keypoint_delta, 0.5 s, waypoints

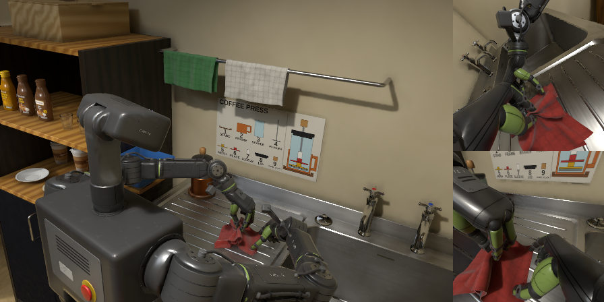R 145 818 1122, -57 79 21, 33 -1 94, 52, tips 17 1 124, 15 93 125, 6 44 74, -10 40 66, -21 39 59. L 86 778 1135, 0 100 0, -94 0 33, 0, tips 18 -38 124, 24 -52 126, 4 -47 124, -11 -43 56, -22 -42 51. Base. Camera 832, 2 40 92, 100 -4 0

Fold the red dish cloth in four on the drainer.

R515502485501500512499500495t498507501i500491501m500500498r500500499l500500499 L503515499499500499499500500t501473488i496515494m501510494r500500500l501500500 B500500500
